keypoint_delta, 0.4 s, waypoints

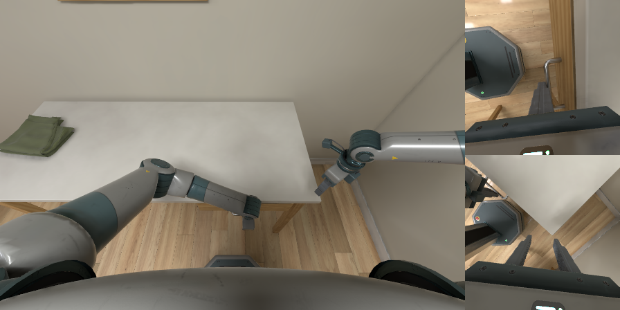R 353 647 298, -1 100 0, 83 1 55, 58. L 61 903 255, -1 99 13, 0 -13 99, 0. Base. Head 0 55. Camera 1629, 0 82 57, 100 0 0

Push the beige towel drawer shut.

R500500500 L499500511500500503500500503 B500500500 E500500
